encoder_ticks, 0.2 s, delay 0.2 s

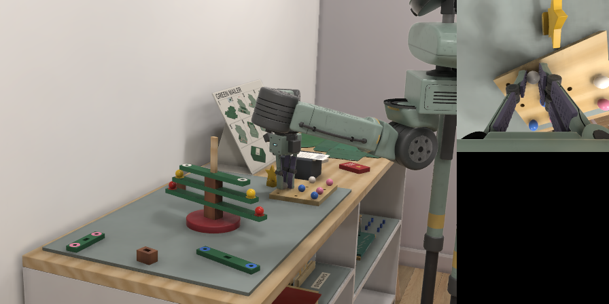R joints -24 105 88 124 76 83 -55, 528 -251 43, 0 0 -100, -71 -71 0, 19. Torso joints 609. Base. Camera 542 1618 585, 8 -97 -24, -100 -9 2
1780,3245,3048,3464,2915,2997,1419,19,609,0,0,2048

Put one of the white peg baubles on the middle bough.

1719,3272,2968,3463,2849,3044,1485,11,609,0,0,2048
